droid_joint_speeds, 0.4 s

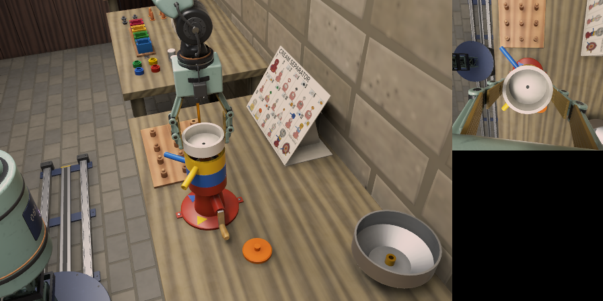R joints 5 28 120 0 32 -88, 660 -57 277, 0 0 -100, 99 -12 0, 117. Torso joints 161. Camera 487 -977 974, 20 76 -62, 96 -28 -4

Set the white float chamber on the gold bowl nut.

[0.00, 0.04, 0.02, 0.00, -0.05, 0.00, 0.35, 0.000]
